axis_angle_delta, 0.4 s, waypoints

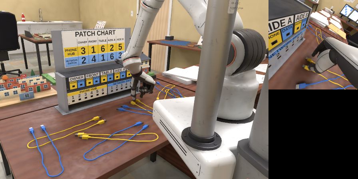R 660 86 41, 17 10 -98, 48 -88 0, 22, tips 21 36 177, 22 96 178, 9 62 106, -14 57 94, -31 55 85. Base. Camera -409 423 508, 90 -26 -36, -27 -96 2

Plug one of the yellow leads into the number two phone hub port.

position: 0.8 -1.2 -1.2; rotation: -0.03 0.05 -1.00 4.1; gripper: 1.6; thumb: 0.0 0.4 0.0; index: 0.0 -0.3 0.0; middle: 0.0 0.0 0.0; ring: 0.0 0.0 0.0; little: 0.0 0.0 0.0
base: 0.0 0.0 0.0
